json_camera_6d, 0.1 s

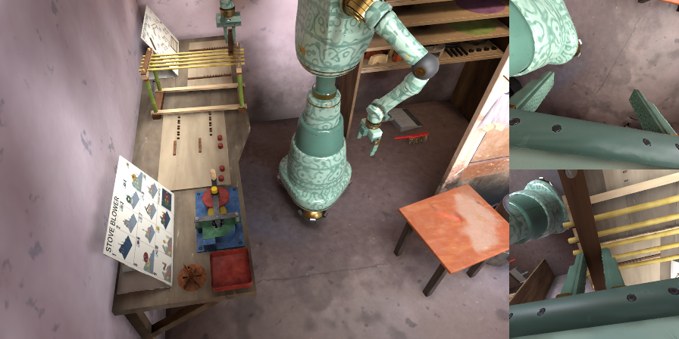R -113 -608 1736, 5 68 73, -100 8 -1, 23. L 523 -118 1751, -3 67 74, 31 71 -63, 110. Base. Camera 2020, -4 -68 -73
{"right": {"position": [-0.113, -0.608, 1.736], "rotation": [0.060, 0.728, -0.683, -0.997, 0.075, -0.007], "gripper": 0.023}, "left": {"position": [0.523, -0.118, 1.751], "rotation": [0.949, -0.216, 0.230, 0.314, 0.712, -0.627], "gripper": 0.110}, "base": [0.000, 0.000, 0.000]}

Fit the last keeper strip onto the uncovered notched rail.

{"right": {"position": [-0.101, -0.605, 1.761], "rotation": [0.060, 0.728, -0.683, -0.997, 0.076, -0.007], "gripper": 0.000}, "left": {"position": [0.523, -0.119, 1.752], "rotation": [0.949, -0.216, 0.230, 0.314, 0.712, -0.628], "gripper": 0.110}, "base": [0.000, 0.000, 0.000]}
